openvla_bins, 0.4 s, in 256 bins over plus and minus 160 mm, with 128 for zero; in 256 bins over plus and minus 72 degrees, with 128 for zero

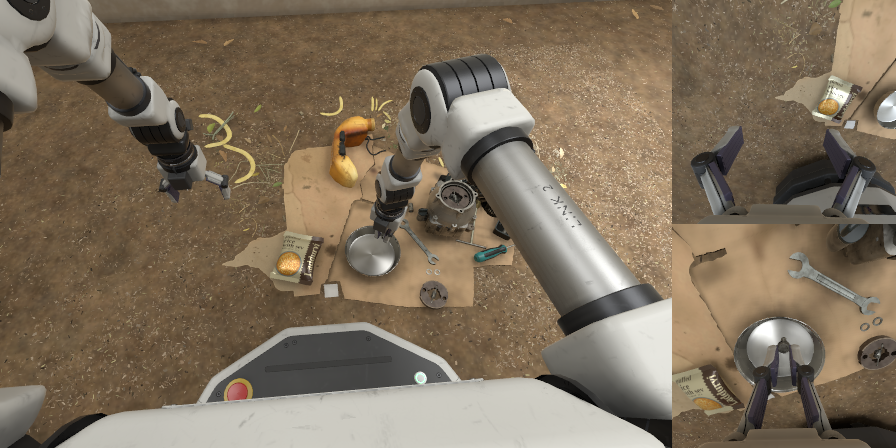R 123 27 918, 0 49 87, 86 44 -25, 13. L -288 -59 755, 0 49 87, 100 -7 4, 96. Camera 900, 0 -49 -87

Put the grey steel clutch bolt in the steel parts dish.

129 132 140 128 128 128 26 128 128 128 128 128 128 255
